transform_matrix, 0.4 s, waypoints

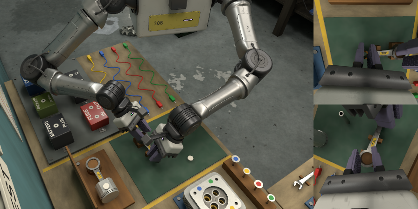R 471 -210 58, 46 51 -73, 74 -67 0, 28. L 565 -191 58, 6 -51 -86, -99 -12 0, 13. Base. Camera 1018 -331 852, -63 19 -75, 24 97 4
right matrix: 0.491 0.742 0.457 0.471 0.543 -0.671 0.505 -0.210 0.681 0.000 -0.732 0.058; gripper: 0.028
left matrix: 0.102 -0.993 0.064 0.565 -0.851 -0.120 -0.511 -0.191 0.515 -0.003 -0.857 0.058; gripper: 0.013
base: 0.000 0.000 0.000

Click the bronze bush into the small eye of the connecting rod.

right matrix: 0.580 0.686 0.439 0.454 0.540 -0.728 0.423 -0.230 0.610 -0.009 -0.792 0.095; gripper: 0.029
left matrix: 0.000 -1.000 0.004 0.547 -0.816 -0.002 -0.579 -0.173 0.579 -0.003 -0.816 0.076; gripper: 0.053
